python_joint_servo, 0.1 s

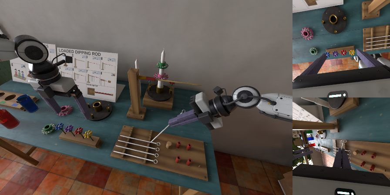R joints 90 43 -106 100 -57 40 49, 464 -25 132, 1 71 -71, -22 -69 -69, 3. L joints -30 117 21 112 108 -71 31, 395 383 170, 0 0 -100, 0 -100 0, 128. Torso joints 387. Base. Camera 151 18 553, 71 16 -68, 22 -98 0
right.servo_j([1.571, 0.753, -1.852, 1.748, -0.995, 0.692, 0.859])
right.gripper.move(0.003)
left.servo_j([-0.525, 2.044, 0.363, 1.957, 1.886, -1.235, 0.541])
left.gripper.move(0.128)
torso.move(0.387)
base.move(0.000, 0.000, 0.000)

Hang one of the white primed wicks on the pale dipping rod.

right.servo_j([1.513, 0.840, -1.733, 1.727, -1.002, 0.823, 0.382])
right.gripper.move(0.000)
left.servo_j([-0.526, 2.046, 0.364, 1.957, 1.886, -1.234, 0.542])
